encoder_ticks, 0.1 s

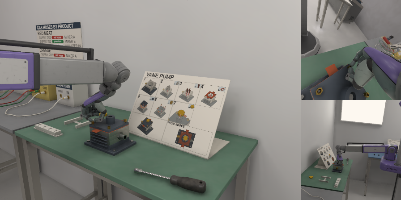R joints -6 83 198 31 -102 -119, 642 151 914, 1 -1 -100, -60 80 -1, 0, tips 17 37 103, 19 56 103, 7 34 81, -8 30 74, -18 32 66. Torso joints 700. Base. Camera 194 -651 1235, 67 70 -25, 73 -69 -1
1977,2992,198,2403,892,689,0,17,37,103,19,56,103,7,34,81,-8,30,74,-18,32,66,700,0,0,2048

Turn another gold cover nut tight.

2005,2981,140,2470,1100,970,0,18,40,101,20,52,101,7,34,81,-8,30,73,-17,32,66,699,0,0,2048
